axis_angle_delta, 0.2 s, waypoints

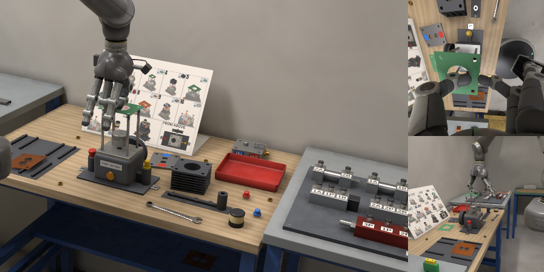R 503 -109 1014, 3 0 -100, -98 -19 -3, 12, tips 0 -21 158, 30 108 170, 0 14 160, -30 109 169. Base. Camera -695 -1052 1596, 81 44 -39, 51 -86 9

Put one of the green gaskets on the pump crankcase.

position: 0.0 0.0 -1.2; rotation: -0.06 -1.00 0.02 0.4; gripper: 0.0; thumb: 0.0 0.4 -0.2; index: 0.0 0.0 0.0; middle: 0.0 -0.5 -0.2; ring: 0.0 -0.3 0.1
